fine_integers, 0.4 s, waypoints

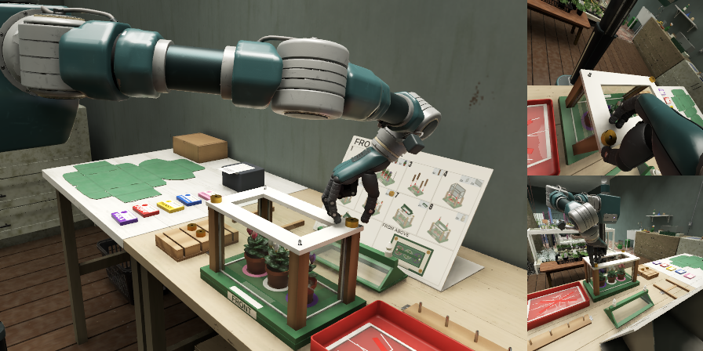R 530 -313 216, 1 0 -100, -71 71 0, 37, tips 15 19 124, 23 72 125, 6 72 125, -10 41 61, -22 39 56. Base. Camera -139 -849 565, 61 73 -30, 77 -64 1
52979,-31317,21634,-11987,28973,-17,3712,1478,1946,12433,2332,7164,12538,623,7151,12534,-970,4097,6061,-2191,3920,5573,0,0,0

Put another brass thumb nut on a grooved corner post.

51940,-25548,24283,-17598,25960,21,3645,1471,2033,12436,2331,7197,12542,622,7235,12553,-972,4043,6487,-2101,3916,5871,23,1,3
